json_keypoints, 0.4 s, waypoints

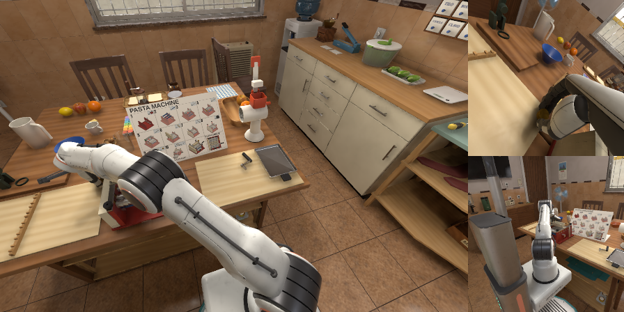R 694 550 29, 1 1 -100, 95 30 1, 22, tips 21 43 177, 34 86 178, 9 87 177, -14 58 84, -30 57 76. Base. Head -18 46. Camera 19 134 725, 66 -21 -72, -30 -95 0
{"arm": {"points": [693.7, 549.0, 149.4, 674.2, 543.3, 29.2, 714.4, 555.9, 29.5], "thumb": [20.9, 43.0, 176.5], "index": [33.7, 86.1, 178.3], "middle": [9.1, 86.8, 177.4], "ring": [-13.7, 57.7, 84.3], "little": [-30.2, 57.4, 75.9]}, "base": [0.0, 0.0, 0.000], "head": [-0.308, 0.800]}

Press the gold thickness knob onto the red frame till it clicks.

{"arm": {"points": [692.6, 545.9, 185.3, 680.5, 542.7, 65.2, 706.8, 550.6, 65.5], "thumb": [23.6, 68.3, 168.1], "index": [31.8, 72.8, 173.6], "middle": [8.6, 75.1, 172.6], "ring": [-13.7, 58.7, 80.3], "little": [-30.2, 58.4, 72.9]}, "base": [0.1, 0.0, 0.000], "head": [-0.306, 0.801]}
